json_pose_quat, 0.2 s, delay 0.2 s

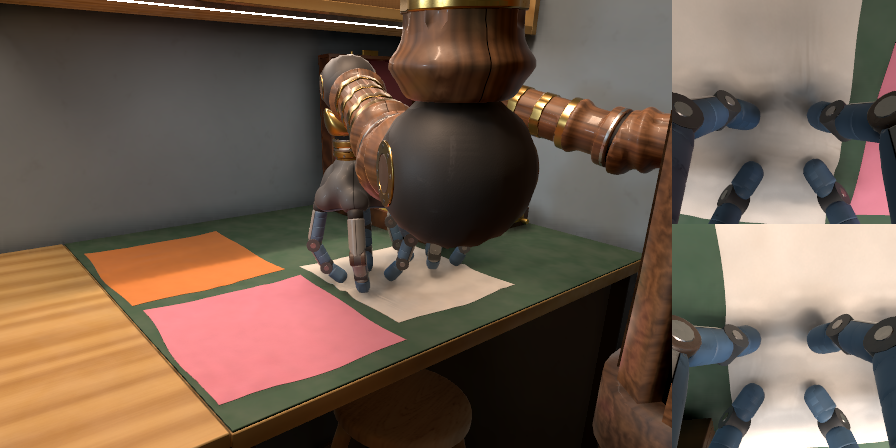R 468 -91 22, -8 8 -99, 58 81 2, 59, tips 0 -39 179, 39 0 179, 0 40 179, -37 -1 178. L 444 58 21, -5 -12 -99, -83 56 -3, 60, tips 0 40 179, 40 0 178, 0 -40 178, -37 2 177. Base. Camera -223 471 324, 85 -46 -28, -47 -88 3
{"right": {"position": [0.468, -0.091, 0.022], "rotation": [0.052, -0.306, -0.950, -0.027], "gripper": 0.059, "thumb": [0.000, -0.039, 0.179], "index": [0.039, 0.000, 0.179], "middle": [0.000, 0.040, 0.179], "ring": [-0.037, -0.001, 0.178]}, "left": {"position": [0.444, 0.058, 0.021], "rotation": [0.049, 0.466, -0.883, 0.041], "gripper": 0.060, "thumb": [0.000, 0.040, 0.179], "index": [0.040, 0.000, 0.178], "middle": [0.000, -0.040, 0.178], "ring": [-0.037, 0.002, 0.177]}, "base": [0.000, 0.000, 0.000]}

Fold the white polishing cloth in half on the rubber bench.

{"right": {"position": [0.466, -0.092, 0.020], "rotation": [0.054, -0.305, -0.950, -0.028], "middle": [0.000, 0.039, 0.179], "ring": [-0.045, 0.002, 0.181]}, "left": {"position": [0.442, 0.057, 0.020], "rotation": [0.051, 0.465, -0.883, 0.043], "ring": [-0.047, -0.004, 0.182]}}
